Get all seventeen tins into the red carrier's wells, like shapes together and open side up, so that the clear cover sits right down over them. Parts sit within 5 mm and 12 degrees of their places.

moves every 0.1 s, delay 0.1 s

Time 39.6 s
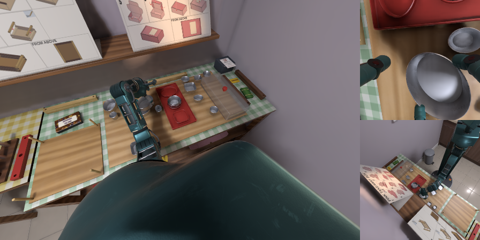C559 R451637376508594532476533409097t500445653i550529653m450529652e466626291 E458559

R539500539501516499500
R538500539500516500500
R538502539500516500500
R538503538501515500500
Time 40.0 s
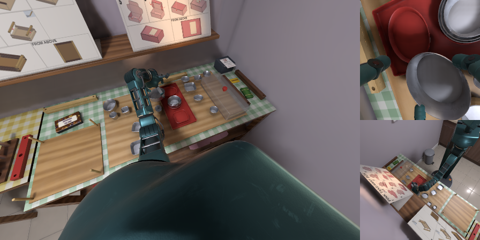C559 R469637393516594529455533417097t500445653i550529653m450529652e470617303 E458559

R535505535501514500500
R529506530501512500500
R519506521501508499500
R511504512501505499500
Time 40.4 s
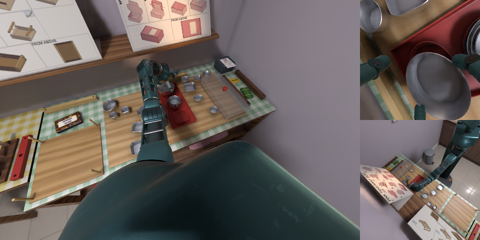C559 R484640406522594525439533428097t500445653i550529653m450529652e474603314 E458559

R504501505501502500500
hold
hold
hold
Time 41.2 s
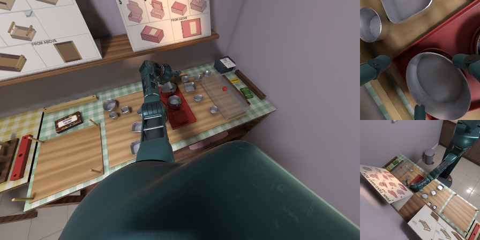C559 R486644408523594525435534432098t500445653i550529653m450529652e475598317 E458559

R500508500
R500504500
hold
hold
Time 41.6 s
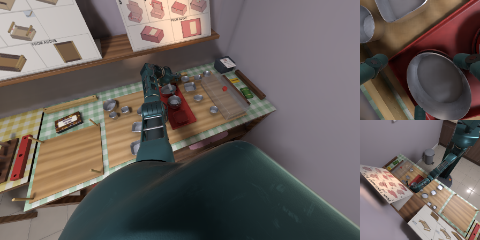C559 R486647408523594525435534432102t500442653i552530653m448530652e474598317 E458559

R500500500
hold
Rt500496500i501501500m498501500
R500499500t500491500i507504500m492504500
R500498500t500491500i509505500m490506500
R500497500i506504500m494504500
R500496500m498501500
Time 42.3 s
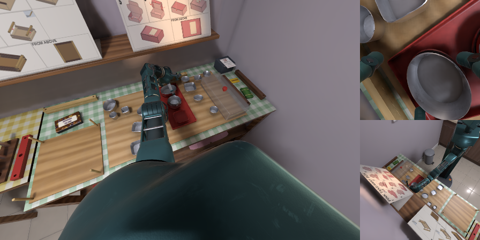C559 R486647408523594525435534432117t500434653i558533653m442534653e475598317 E458559

R498491499
R494485498500498500500
R484487494501494499500
R473492491501490499500
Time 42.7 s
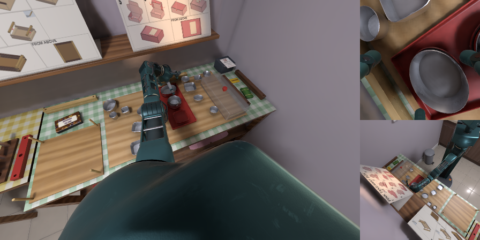C559 R485643408523594525436534431122t500432653i560535653m440535653e474598317 E458559

R462496487501486499500
R454496484502483499500
R451497482502482498500
R450497483502481499500
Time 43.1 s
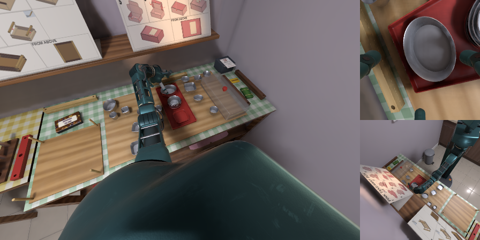C559 R469640403519593531451537421122t500432653i560535653m440535653e469608310 E458559

R450497483502481499500
R450497483502482499500
R450497483502482500500
R450498483502481500500
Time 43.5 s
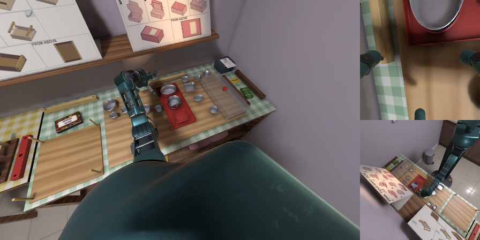C559 R446638396511591539476540412122t500432653i560535653m440535653e462615302 E458559

R450497483503481500500
R450497483503481501500
R450497484502481501500
R450497484502481501500
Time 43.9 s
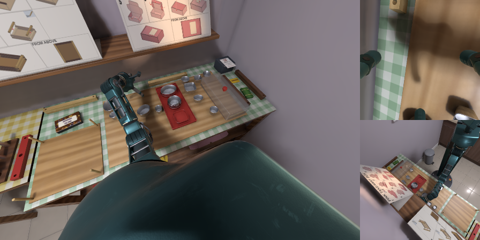C559 R424637389499590544502544410122t500432653i560535653m440535653e457618296 E458559

R450497483502481501500
R451497483502481501500
R453496484503482501500
R456498486502484502500
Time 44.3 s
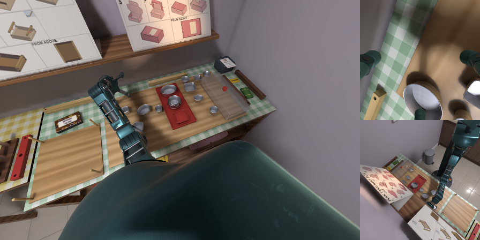C559 R402636382486588545527547416122t500432653i560535653m440535653e452618293 E458559

R465502489501487502500
R476506492501490501500
R487512495
R495516498500498501500
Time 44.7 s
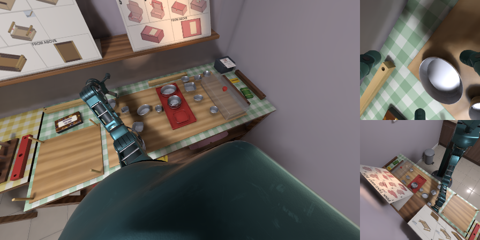C559 R386636377476587543543549424122t500432653i560535653m440535653e448616291 E458559

R499512500
hold
hold
hold
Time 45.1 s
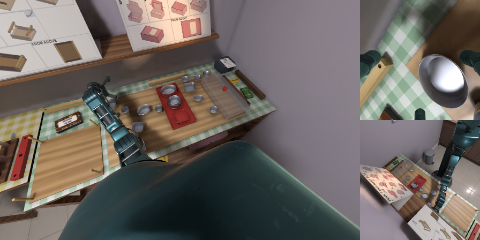C559 R384641377475587543544550425122t500432653i560535653m440535653e448617290 E458559

R501506499t500504500i498499500m502499500
R501512499t500509500i493496500m507496500
R501514500t500512500i490494500m510494500
R500512500i490494500m510494500
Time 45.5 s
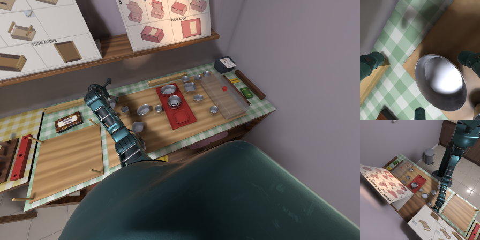C559 R385644376475587543544550425111t500438653i556532653m444532653e449618290 E458559

R500509500i490494500m510494500
R500506500t500502500i496498500m504498500
R500503500t500504500i496498500m504498500
Rt500501500i499500500m501500500
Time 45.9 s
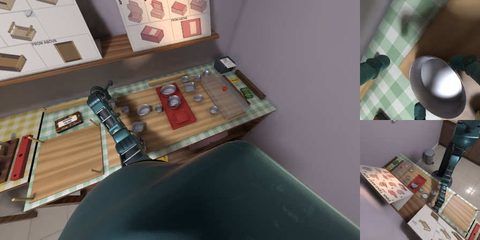C559 R385648376475587543544550425093t500445653i547527653m453527653e449619289 E458559

Rt500497500i495497500m505497500
Rt500501500i490494499m510494499
Rt500507499i484491498m516491498
R501498500
R503492501500501500500
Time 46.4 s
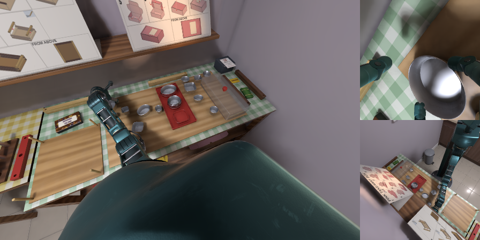C559 R385648376475587543544550425086t500450652i545526653m455526652e449619289 E458559

R508484503500503500500t500501500i487492498m514492498
R520479506500508500500t500498500i498499500m502499500
R531478510500513500500m503498500
R539482512500516500500i497498500
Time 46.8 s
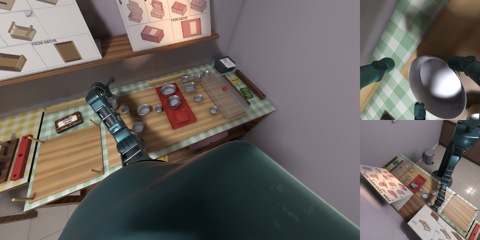C559 R391641378478587545537550422087t500451652i546526653m454526652e450619290 E458559

R542486513500517499500m505497500
R544492514500518499500i495497499
R543496515500519500500
R544498515500519500500i494497500m506497500
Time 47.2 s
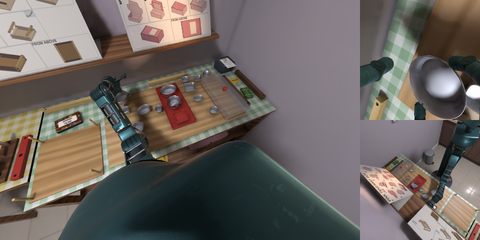C559 R410636384491587549516550415087t500450652i546526652m454526653e454620291 E458559

R544498514500518499500i494496500m507496500
R544498514500518499500i493496500
R543498514500518499500
R543498515500518499500i492495499m508496499
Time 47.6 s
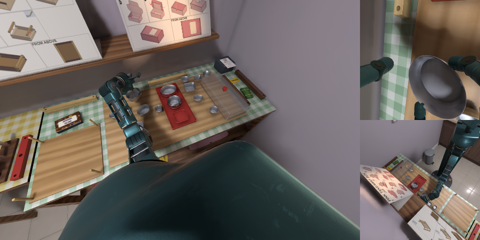C559 R430635390505587550491550414087t500450652i546526653m455526653e457620294 E458559

R544498515500518500500m508495499
R544499514500518500500i491495499m509495499
R544498514500519499500
R544498515500519499500i491495499m509495499
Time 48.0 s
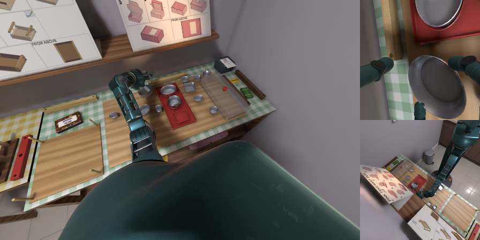C559 R449635396518587546468550419087t500450652i545526652m455526653e461617299 E458559

R543499515500518500500i490494499m510494499
R543500514500518500500
R543499514500518500500i489494499
R541499514500517499500m511494499
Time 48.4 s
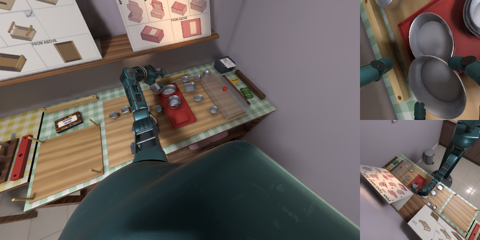C559 R469634402530587540447550431086t500450652i545526652m455526653e465611306 E458559

R537499512500515499500i489493499
R528499509500511500500i488493499m512493499
R518500506500507500500
R509500503500504500500m512493498
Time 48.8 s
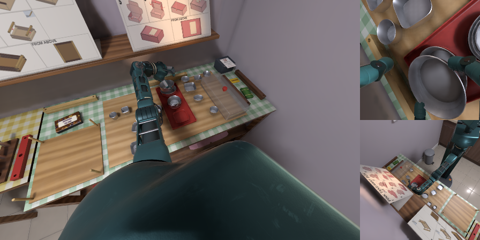C559 R484634406537587533435550443086t500450652i545526653m455526653e469601314 E458559

Ri487493498m513493498
hold
Rm513492498
R499501499t500498501i489493499m511493499
R500507498500501500500
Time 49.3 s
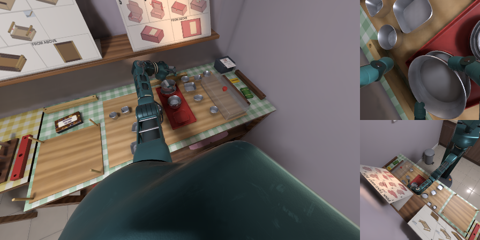C559 R485634407538587532433550444086t500450652i545526652m455526652e469599316 E458559

R500514497500503500500t500498500
R500517498
R499515500
R500512502m511494498
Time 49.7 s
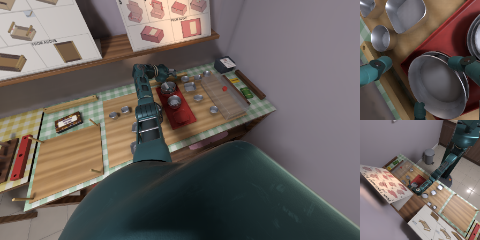C559 R485639406539587531432550446088t500448652i545526653m455526653e469599315 E458559

R500508504
R500504503
hold
Rm511494499
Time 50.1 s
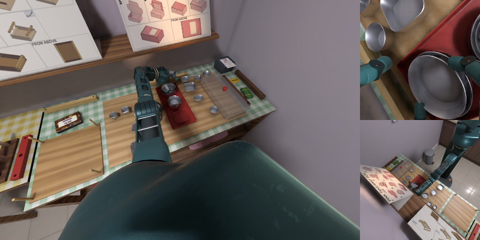C559 R485643407539587531432550446088t500447652i545526653m455526652e469596317 E458559

hold
Rt500498500i492495499m508495499
R500500501t500492500i497498500m503498500
Rt500487500i504502500m496502501
R500500500t500486500i509505501m491505502
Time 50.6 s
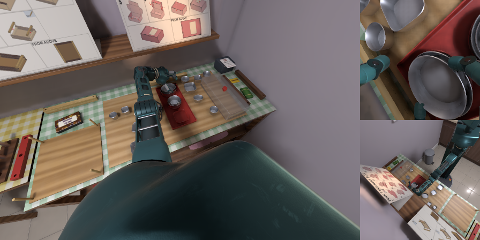C559 R485643407539587531432550446092t500442652i546526652m454526652e469595317 E458559

R500499500t500491500i511506501m489506501
R500498500i511506500m490506500
R500495500i507504499m494504499
R498493498
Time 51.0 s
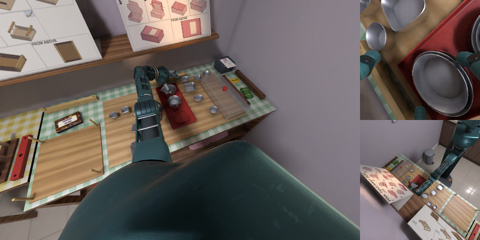C559 R485642407539587531432550446117t500431653i557533653m443533654e469595317 E458559

R495491495500498500500
R488491487500496500500
R481492478500494500500
R473496469500491500500
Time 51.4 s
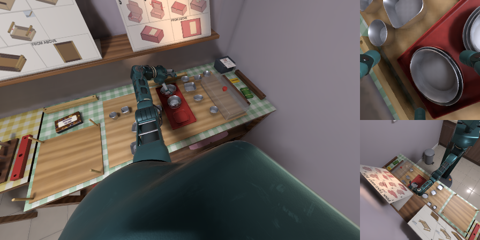C559 R481639403537587532434550443121t500431653i559534653m441534653e468602313 E458559

R468500463500488500500
R465503461500488500500
R464504461500488500500
R464504461500488499500
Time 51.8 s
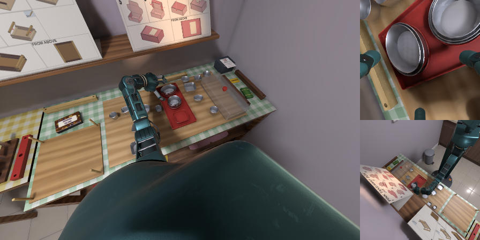C559 R467639388531587539445550433121t500431653i559534652m441534653e465619300 E458559

R464504461500488500500
R466504463500488500500
R470504466500490500500
R477503474499492500500
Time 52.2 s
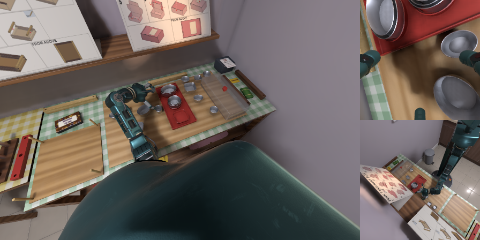C559 R451640372524586544459551424121t500431653i559534652m441534653e463629285 E458559

R484502483499494500500
R492502492
hold
hold
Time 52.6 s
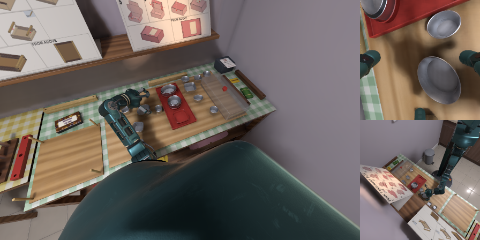C559 R445641365521587545464550421121t500431653i559534652m441534653e462632279 E458559

R500499501
hold
hold
R500506501t500508500i495497500m504498500
R500512501t500514500i490494500m509495500
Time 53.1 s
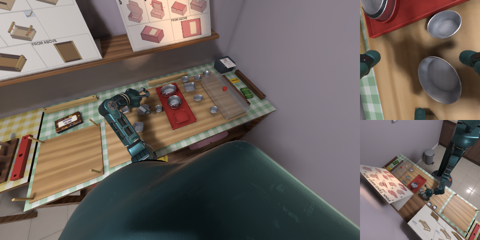C559 R445641366521587545464550421121t500431653i559534652m441534653e462632280 E458559

R500514500i490494500m509495500
R500513500i490494500m509495500
R500510500i490494500m509495500
R500506500t500503500i490494500m510494500
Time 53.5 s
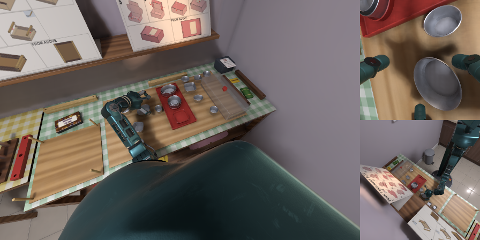C559 R445647366521587545464550421097t500444653i549528652m450529653e463633278 E458559

Rt500505500i496497500m509495500
Rt500507500i496498500m504498500
R500500500t500500499i498499500
Rt500501500i493496499m505497499
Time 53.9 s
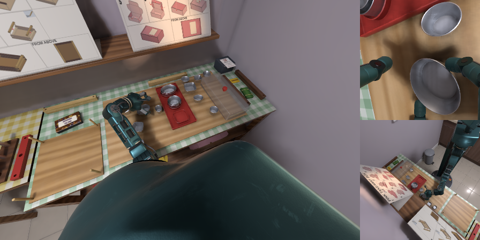C559 R445648366521587545464550421082t500450653i542524653m458524653e463634278 E458559

Rt500505500i488493498m511494498
R500499500t500510499i484491497m515491497
R502491502500501500500
R506483506500502500500
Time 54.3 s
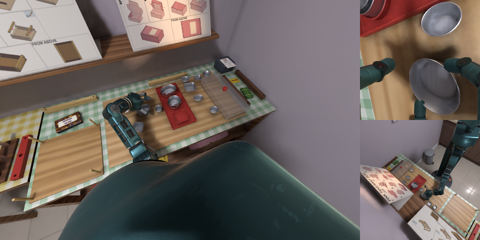C559 R445648366521587545464550421076t500455652i540523652m459524653e463634278 E458559

R514477515500504500500t500498501i499499500m503498500
R521475524500507500500
R528479531500510500500m504497500
R533486535500511500500m505497499
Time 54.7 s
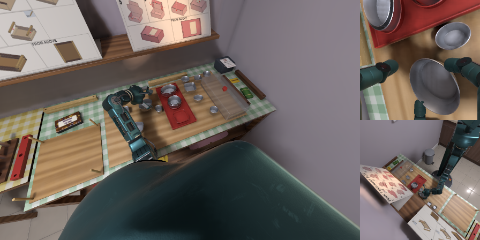C559 R451639372524587544459550424076t500457652i541524653m458524653e462629285 E458559

R535490538500511500500i496498500m506497499
R535492539500512500500
R536495539501512500500i494497499m506496499
R536497539501512500500
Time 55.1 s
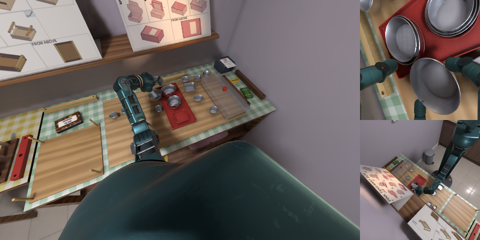C559 R466634388531587538446549432076t500456652i542524653m459524653e464619299 E458559

R533499536501511500500i493496499m507496499
R528499532501509500500i493496499
R519500523500506500500i492496499m508496499
R511499514500504500500i492495499
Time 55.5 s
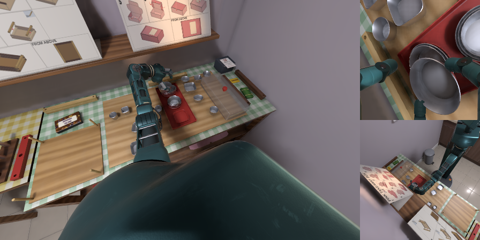C559 R481634403537587533435550442076t500456652i541524653m459523652e468605312 E458559

R505499506i491495499m508495499
Rm509495499
Ri490494498
Rm510494499
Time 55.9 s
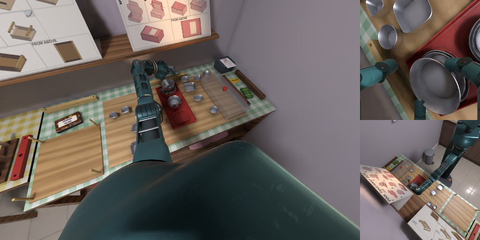C559 R485633407538587532433549444076t500456652i541524653m459523652e469598316 E458559

R499502499t500498500i491495498m508495499
R500508499
R501514498500501500500m509495499
R501516499i491495499
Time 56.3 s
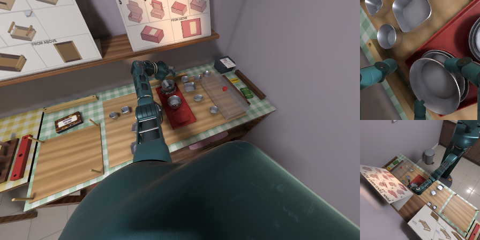C559 R484635407538587532433550444076t500455652i540523652m459524653e469599315 E458559

R500515500
R499511501
R498508502m510494498
hold
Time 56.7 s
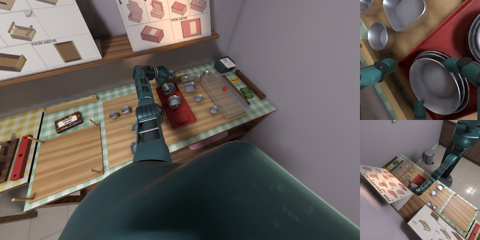C559 R485641406538587531433550445077t500454652i540523652m459524653e469599315 E458559

R499501500
hold
hold
R500499500t500497500i493496499m507496499
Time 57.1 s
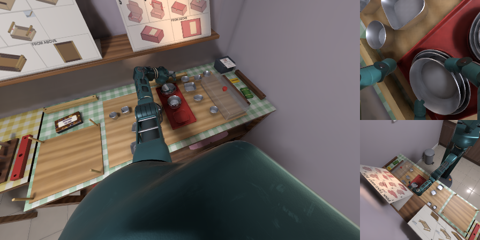C559 R484642407538587531433550445077t500454652i541524653m460523653e469598316 E458559

R500498500t500491500i499499499m501499499
R500497500t500487500i504503500m495503500
R499496500i506504500m494504500
R497493497500499500500i507504500m493504500
R493490493500497500500i507504500m493504500
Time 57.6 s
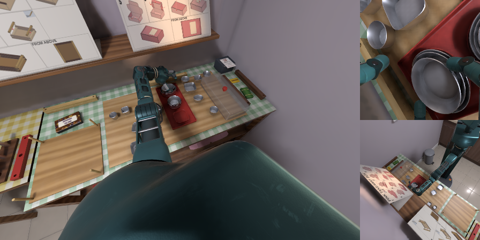C559 R484641407538587531433550445090t500442652i544526652m456526652e469598316 E458559

R485492484500494500500
R476493476500491500500i503502500
R468494468499488500500
R463494464499486501500
